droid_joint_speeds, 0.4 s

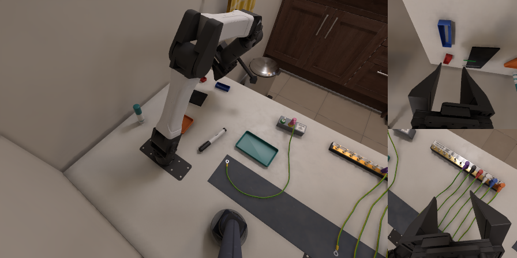R joints -34 -7 123 57 57 103, 353 -345 120, 38 39 -84, 70 -71 -1, 75. L joints 4 28 79 75 125 93, 453 334 85, 1 58 -82, -100 3 1, 47. Camera -105 43 632, 43 33 -84, 61 -79 0

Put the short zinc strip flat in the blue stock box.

[0.00, 0.00, 0.00, 0.00, 0.00, 0.00, 0.00, 0.02, -0.45, 0.27, -0.08, 0.00, -0.42, 0.00]
